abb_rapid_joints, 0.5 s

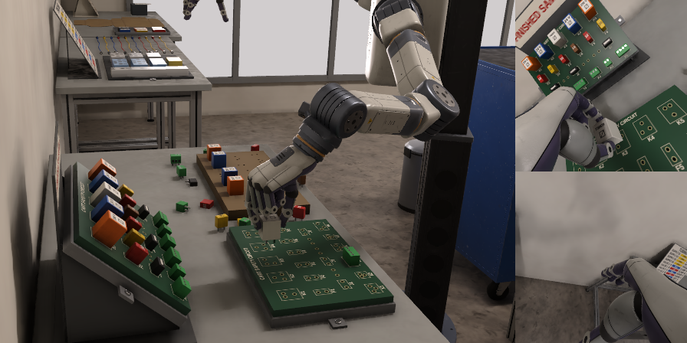R joints 114 27 -97 92 -102 78 -112, 614 -64 327, 0 0 -100, 100 0 0, 96, tips 15 -12 123, 21 106 124, 4 106 125, -13 107 122, -28 104 102. L joints -28 62 63 60 71 -70 -32, 279 830 100, 0 -1 -100, -91 -42 1, 16, tips 15 -25 124, 15 -66 126, 7 -45 63, -11 -42 56, -22 -42 51. Torso joints 726. Base. Camera 149 1815 554, 14 -93 -35, -99 -17 4
T_ROB_R: MoveAbsJ [113.9,26.7,-97.0,92.2,-102.4,77.8,-112.3], vmax, fine, tool0;
T_ROB_R: g_MoveTo 96.0;
T_ROB_R: Set_thumb [14.9,-12.0,123.1];
T_ROB_R: Set_index [21.1,105.6,124.2];
T_ROB_R: Set_middle [3.9,106.3,125.3];
T_ROB_R: Set_ring [-12.5,106.7,121.6];
T_ROB_R: Set_little [-28.1,104.4,102.2];
T_ROB_L: MoveAbsJ [-28.0,62.1,62.7,60.1,71.3,-70.3,-31.6], vmax, fine, tool0;
T_ROB_L: g_MoveTo 15.8;
T_ROB_L: Set_thumb [15.2,-24.8,124.1];
T_ROB_L: Set_index [14.8,-66.3,125.6];
T_ROB_L: Set_middle [6.9,-44.9,62.6];
T_ROB_L: Set_ring [-10.5,-42.4,55.7];
T_ROB_L: Set_little [-22.2,-42.1,50.9];
Set_torso [726.2];
Set_base [0.0,0.0,0.0];

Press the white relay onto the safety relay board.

T_ROB_L: MoveAbsJ [-25.7,61.6,59.3,56.2,71.8,-67.2,-34.8], vmax, fine, tool0;
T_ROB_L: g_MoveTo 1.0;
T_ROB_L: Set_thumb [16.7,-39.6,120.8];
T_ROB_L: Set_index [17.6,-51.4,121.6];
T_ROB_L: Set_middle [6.9,-45.1,63.3];
T_ROB_L: Set_ring [-10.8,-42.6,55.6];
T_ROB_L: Set_little [-21.6,-41.6,51.3];
Set_base [0.2,-0.1,0.0];
